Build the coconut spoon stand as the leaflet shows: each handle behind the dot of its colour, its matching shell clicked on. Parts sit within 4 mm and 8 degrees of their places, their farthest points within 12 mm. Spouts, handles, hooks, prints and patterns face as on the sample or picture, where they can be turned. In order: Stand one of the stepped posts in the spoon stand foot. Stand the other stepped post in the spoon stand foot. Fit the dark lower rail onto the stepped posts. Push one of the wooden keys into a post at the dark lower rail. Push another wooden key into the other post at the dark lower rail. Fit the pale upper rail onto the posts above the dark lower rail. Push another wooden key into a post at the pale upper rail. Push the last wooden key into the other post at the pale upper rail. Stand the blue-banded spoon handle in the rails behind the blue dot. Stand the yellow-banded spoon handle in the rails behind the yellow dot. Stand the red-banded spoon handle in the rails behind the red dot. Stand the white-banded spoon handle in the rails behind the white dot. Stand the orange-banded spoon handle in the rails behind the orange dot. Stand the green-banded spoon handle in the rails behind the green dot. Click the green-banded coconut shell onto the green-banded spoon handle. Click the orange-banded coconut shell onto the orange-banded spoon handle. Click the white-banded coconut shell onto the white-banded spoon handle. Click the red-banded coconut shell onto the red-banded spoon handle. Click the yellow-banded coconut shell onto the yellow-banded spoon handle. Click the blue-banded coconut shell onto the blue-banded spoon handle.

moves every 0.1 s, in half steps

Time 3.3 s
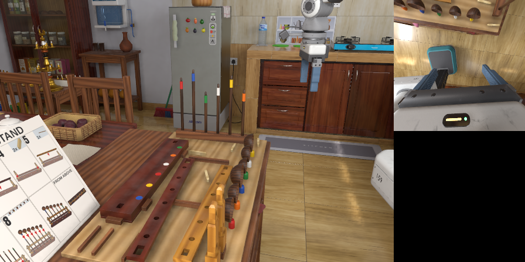C522 R585564504500600499505501600110e631457438

hold
B504500497
B513500489
B525499478
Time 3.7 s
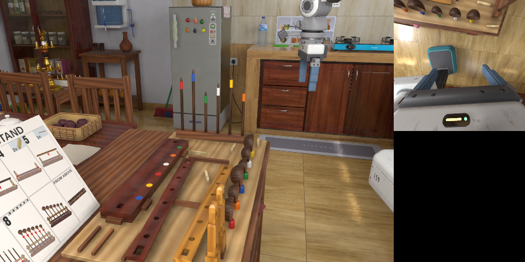C522 R582564504500600499506501600110e629457439

B535499466
R497502503 B541499458
B542499454
B537499455
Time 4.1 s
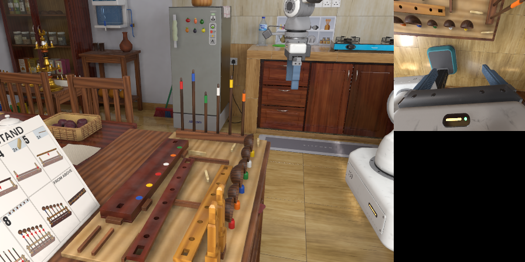C522 R572564511500600499513501599110e615457442

B527499462
B514498474
hold
R501498499
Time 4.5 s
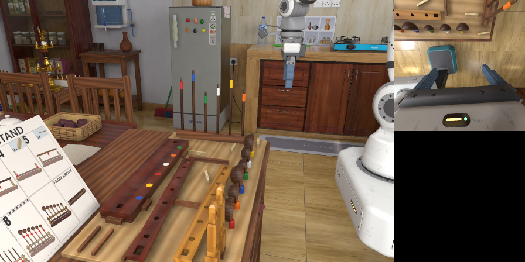C522 R571564514500600499518501598110e609457444

hold
R499500499
hold
hold
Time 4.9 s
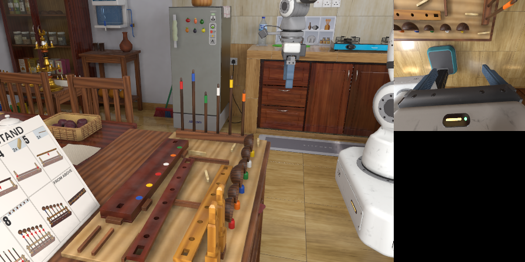C522 R571564514500600499518501598110e609457443

hold
hold
R494502487 B500500500
R486506469501500501460
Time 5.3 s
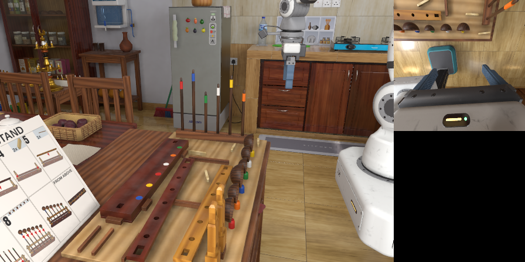C522 R571565513500600499518501598110e609457443

R472510442501502504460
R460514418502502506460
R452516404501502507460
R449518398501502507460
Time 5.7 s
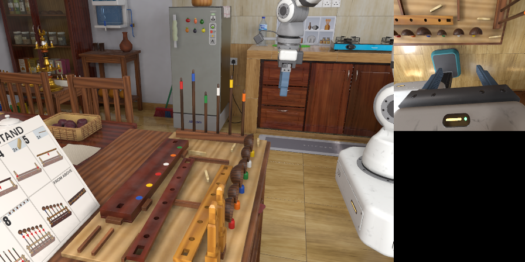C522 R562568496496600501519500598078e612456435

R449518398501502507460
R450518395501502507461
R450518395501502507500
R448518396500502506500
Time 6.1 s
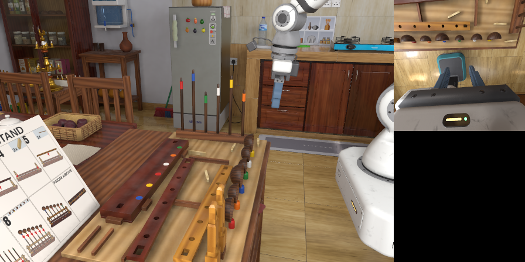C522 R553571475492600503521499598042e616455429

R448518396498502507500
R448518396499502508500
R448516396499502508500
R448516396501502507500
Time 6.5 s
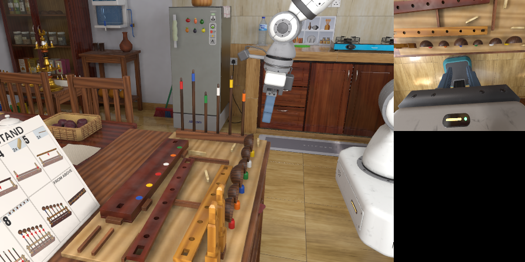C522 R543575454488599503523499597034e617455428

R445516396501502507500
R447518395499502508500
R447518395498502507500
R448516396498500507500
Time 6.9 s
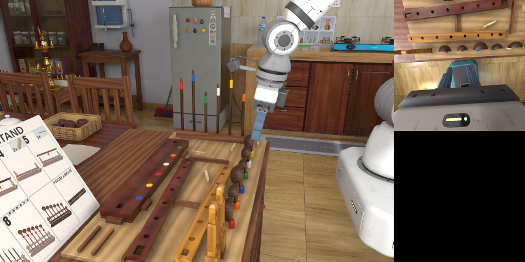C522 R532578433484599505524499597034e611455428

R445516396499500508500
R447518395501502507500
R445518393500502506500
R447518395500502506500
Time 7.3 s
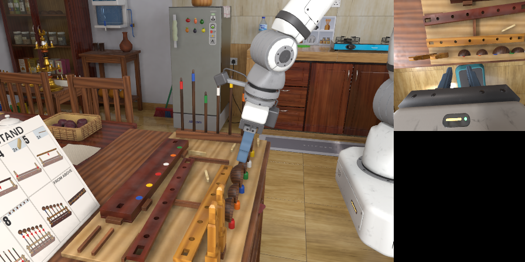C522 R522582412480598506525499597034e600457424

R447516395499502508500
R447516395499502508500
R447516398498502507500
R452516406500502506500
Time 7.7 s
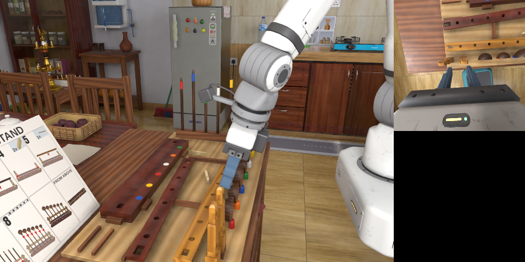C522 R512586391475597507527500596034e588460415

R463510428
R477506453500500503500
R489502478
hold
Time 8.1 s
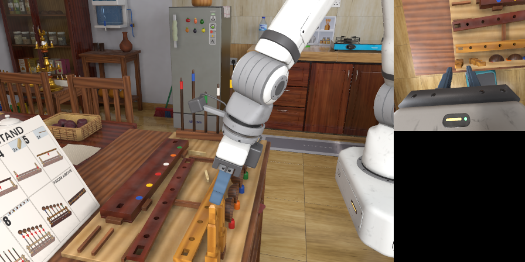C522 R508587383474596507527500596034e582463409

hold
hold
R497514500
R496530498
R493546501
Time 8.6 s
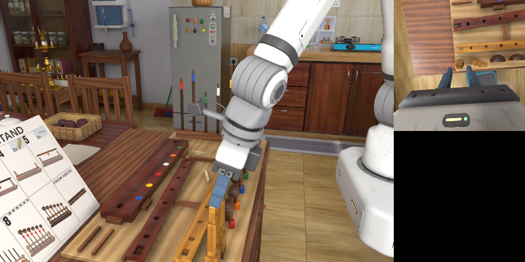C522 R508590383474596507527500596034e580464408

R489552502
R487548503
R489538502
R494522502
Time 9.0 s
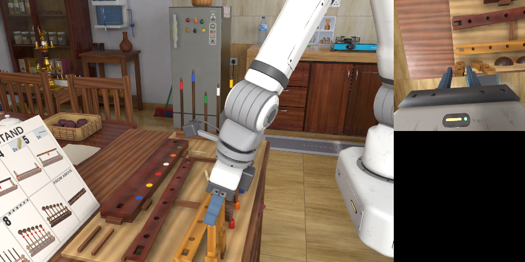C522 R505599383474596507527500596034e573468405

R499508501
hold
R500498500500500500466
hold
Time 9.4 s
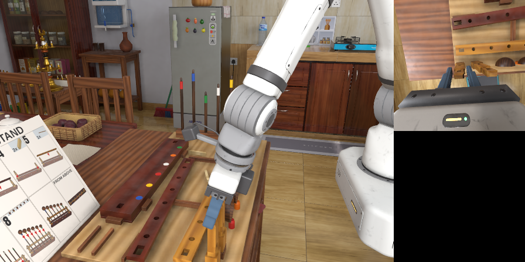C522 R505600383474596507527500596034e572469405

hold
hold
hold
hold
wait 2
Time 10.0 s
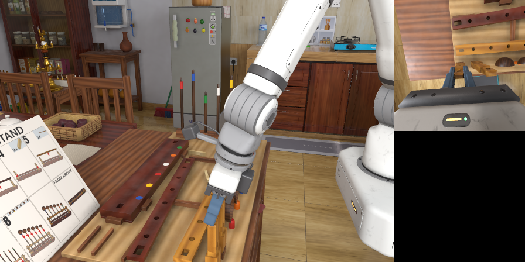C522 R505600383474596507527500596019e572469405

R500486500
R499468501
R488446511
R474438525
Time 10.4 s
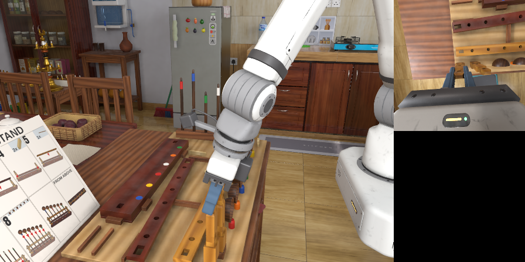C522 R504593385474596507527500596019e575467407

R450438547
R431448564
R419464577
R413478583
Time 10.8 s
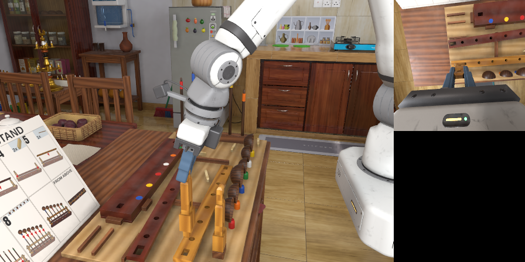C522 R490583398474596507527501596019e575466414

R410490582
R410498582501500501500
R412504581
R412508581
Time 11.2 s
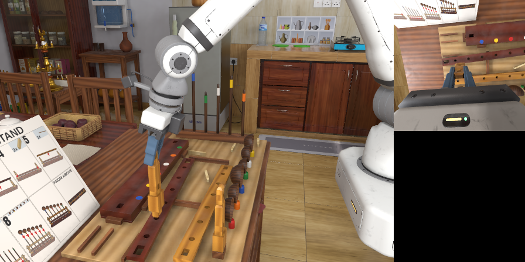C522 R471583414474596507527501596019e564471420

R412512581
R412516581
R416518580501500501500
R422518575
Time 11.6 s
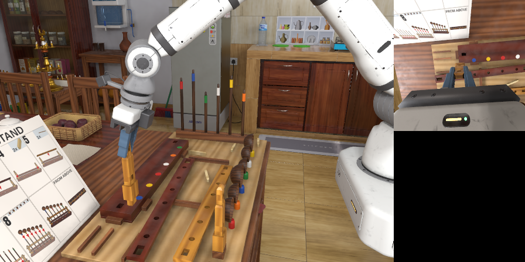C522 R456586428474596507527501596019e551480426

R440514556
R460508536
R481502517
hold
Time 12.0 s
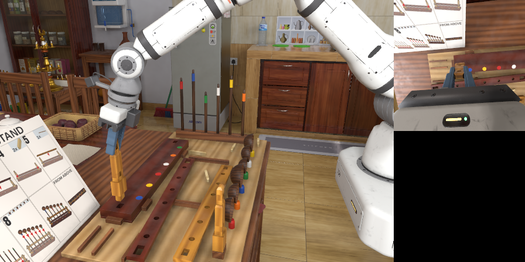C522 R446589437473596507527500596019e544486430

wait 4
R501498499
hold
hold
hold
R500512500
R499526499500500503500
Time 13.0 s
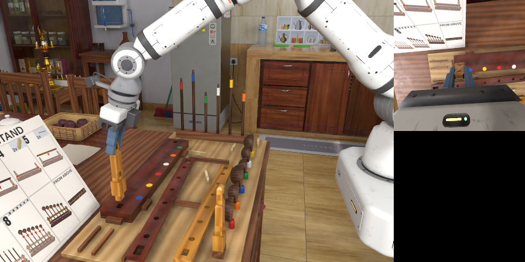C522 R446589437473596507527500596019e544487430

R499532499
R500526500
R503528500
R501534501500500497500
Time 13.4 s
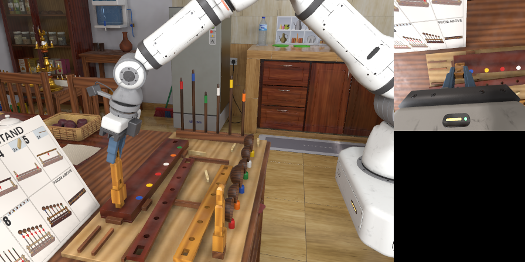C522 R446594437472596507527501596019e543488430

R500546500
R500556500
R501558501499500496500
R501550501
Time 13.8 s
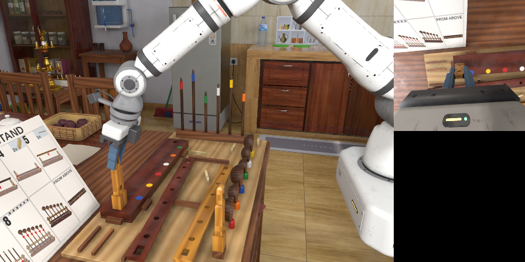C522 R446599437472596507527501596020e540491430

R503550500
R503548500
R503536500
R503522500500500497500
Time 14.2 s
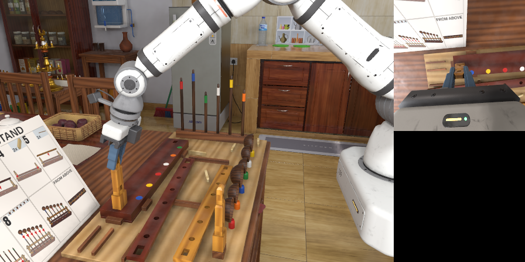C522 R446599437472596507527501596019e540491430

R503508500
R501496499500500500500
R501494499
hold
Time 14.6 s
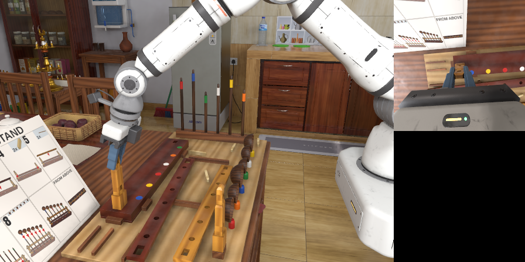C522 R446599437472596507527501596019e541490430

hold
hold
R500496500500500500510
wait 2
R503498500
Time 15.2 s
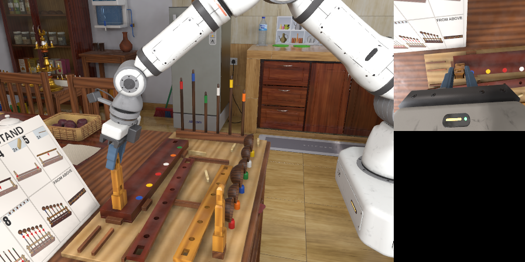C522 R446598437472596507527501596029e541490430

hold
hold
hold
R504484499
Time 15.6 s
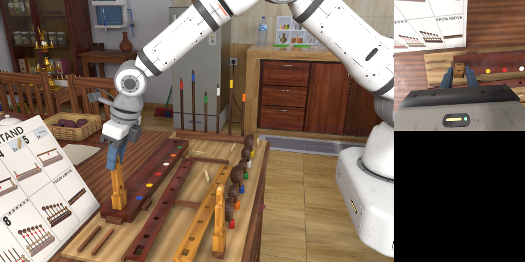C522 R446598437472596507527501596029e541490430

R510468496
R517448495
R526440490
R547444474
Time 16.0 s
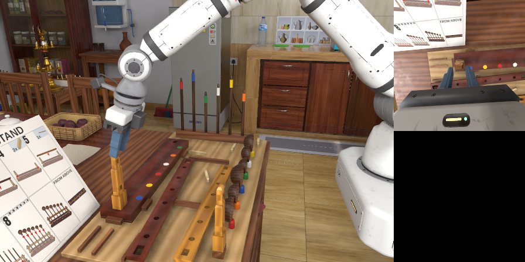C522 R450588435472596507527501596029e547484430

R571458456499500499504
R587470441
R595478435
R600484432500500497500
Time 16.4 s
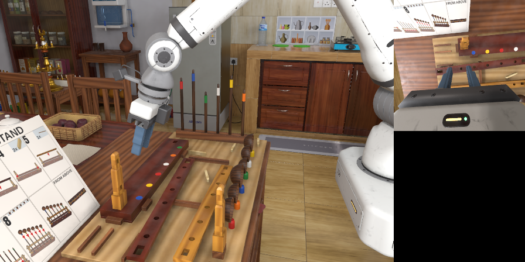C522 R468582423472596507527501596033e560473425

R603488433
R603494435
R604500437
R606508438
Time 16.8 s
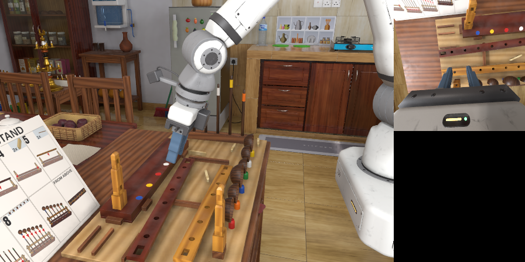C522 R489581411473596507527500596033e574465420

R604516440
R601524445500500497500
R594530452
R572528463
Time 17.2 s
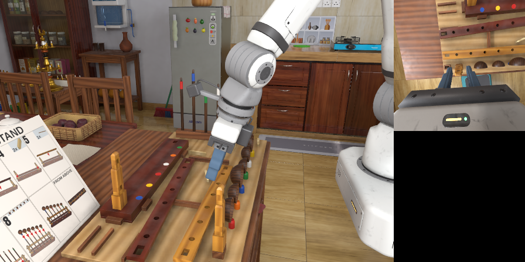C522 R509586400474596508527499596033e585461417

R547522477499500499500
R522512489
hold
hold
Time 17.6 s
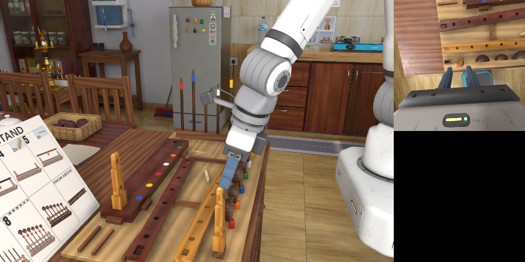C522 R513588398474596507527500596033e587461416

hold
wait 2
R499500501
hold
hold
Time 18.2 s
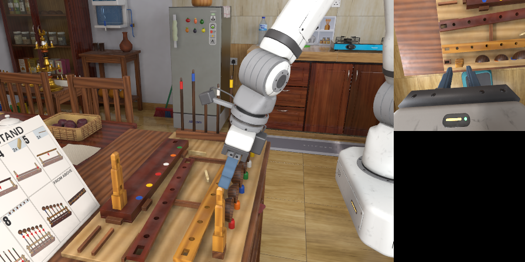C522 R513588398474596507527500596033e586461416

hold
R496512501
R493528501
R489544502
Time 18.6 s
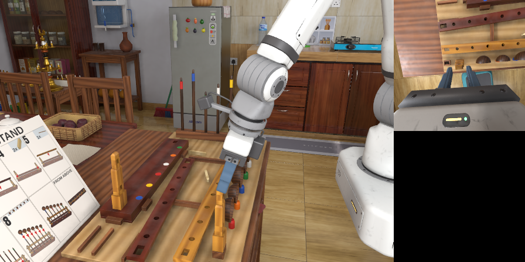C522 R512590398474596507527500596033e584462415

R487550503
R487544503
R490534504
R496520501
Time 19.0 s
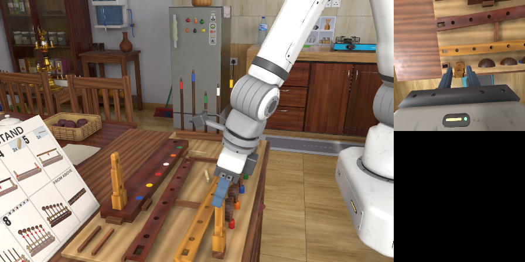C522 R510600399474596507527500596033e576465413

hold
hold
R500498500500500500466
hold
hold
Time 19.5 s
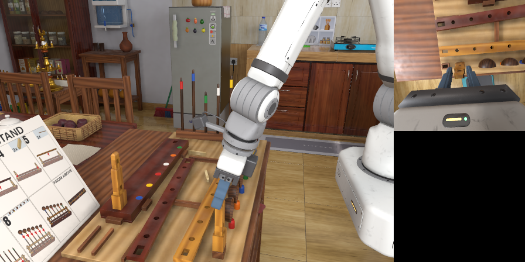C522 R509600399474596507527500596033e575466413

hold
hold
hold
hold
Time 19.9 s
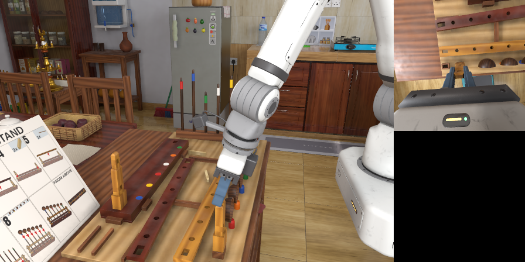C522 R510600399474596508527500596019e575466413

hold
R500488500
R499470501
R491448511
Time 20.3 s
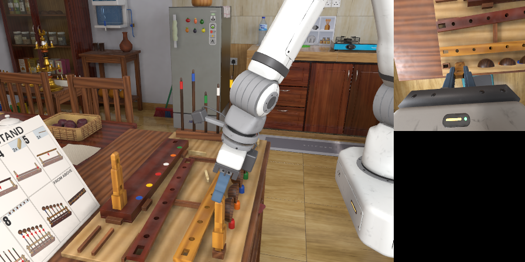C522 R509596399474596507527500596019e577465413

R481440527
R469450546
R464466564
R462482587
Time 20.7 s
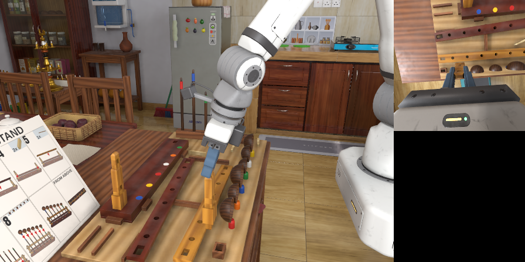C522 R503587409474596507527500596019e581462419

R465488606
R470494617
R474498619
R476500618
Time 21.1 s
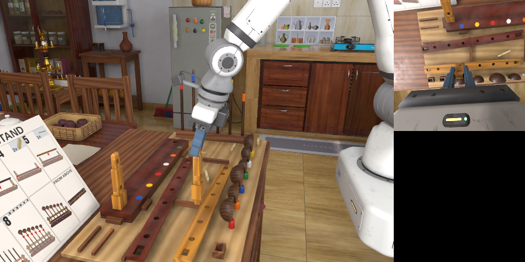C522 R497586432474596506527501596019e579463427

R479502618
R477502619
R480502619
R479502618
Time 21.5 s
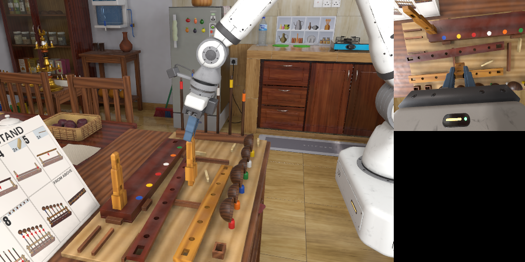C522 R493587453474596506527501596019e575465436

R479502618
R479502618
R480502619
R480502619
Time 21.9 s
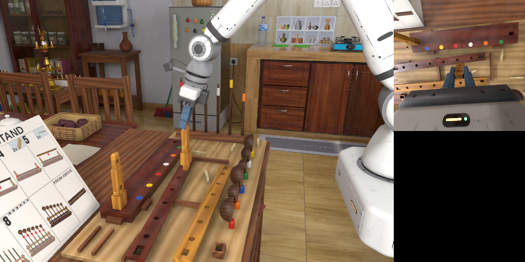C522 R488588480474596506527501596019e570469447

R479502618
R479502618
R480502619
R480502619
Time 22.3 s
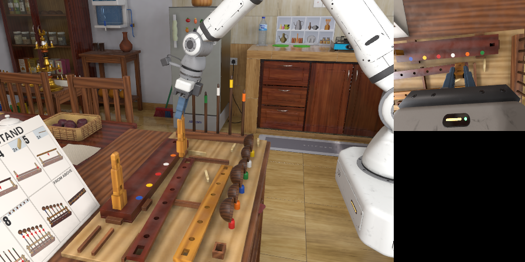C522 R483588505474596506527501596019e565476459

R479502618
R479502618
R479502618
R479502615
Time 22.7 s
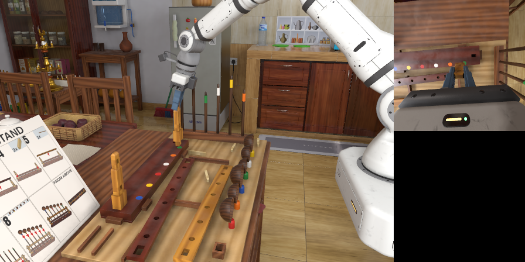C522 R480589525474596506527501596019e560486472

R479502606
R485502583
R491500553
R497498524
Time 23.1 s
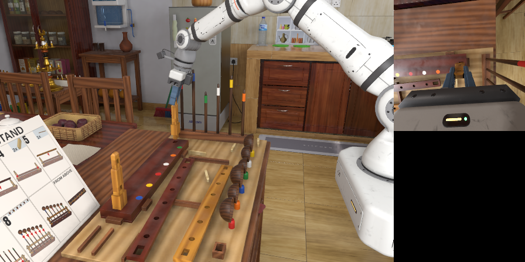C522 R476589543474596506527501596019e557496482

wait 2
R500498500
hold
R500500500
R500508500501500501500
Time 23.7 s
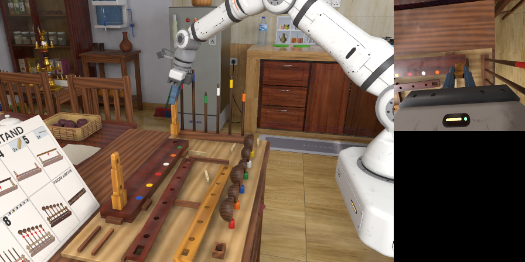C522 R476589544473596506527501596019e557497482

R497518500
R497526500
R499526501
R500528500
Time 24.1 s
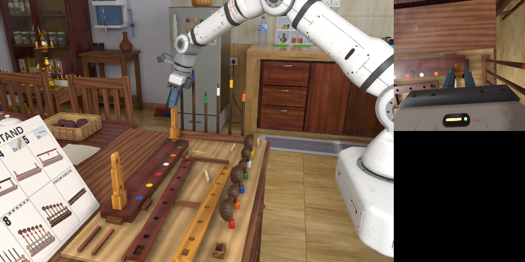C522 R476594544473596507527501596019e556498483

R500532500499500499500
R500544500
R499554501497500497500
R499560499
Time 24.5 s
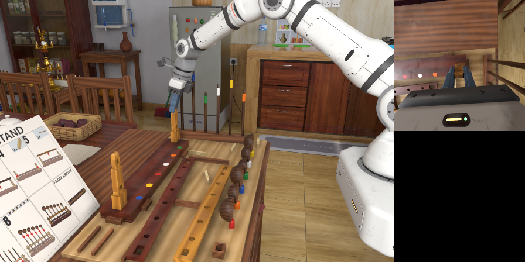C522 R476597544473596507527501596019e555501484

R499556499497500497500
R500554497
hold
R501546499
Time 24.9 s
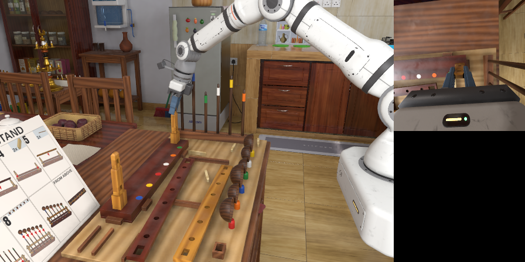C522 R475599544472596507527501596020e554502484

R501532499497500497500
R501518499499500499500
R500502500500500500500
R501494501
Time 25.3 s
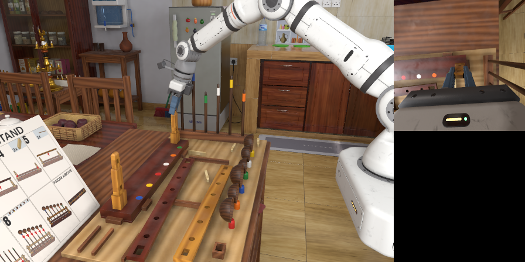C522 R475599544472596507527501596019e555501484

hold
hold
R500496500
R500498500501500501510
hold
